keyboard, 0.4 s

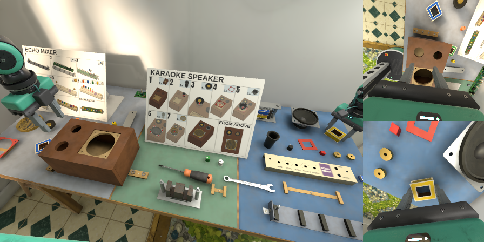R 652 582 476, 1 100 0, -49 1 87, 57. L -390 375 361, 0 100 1, 22 -1 98, 50. Base. Camera 601, -1 73 69, 100 1 0

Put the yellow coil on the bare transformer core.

R> r29 x7
